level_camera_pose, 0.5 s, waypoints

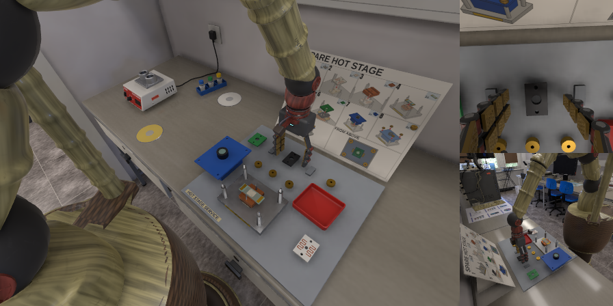R 147 574 507, 0 100 0, 71 -1 -70, 86. Base. Camera 615, -8 73 68, 99 10 0
R537643377500600500571499430086 B500500500

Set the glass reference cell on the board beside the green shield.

R533625372
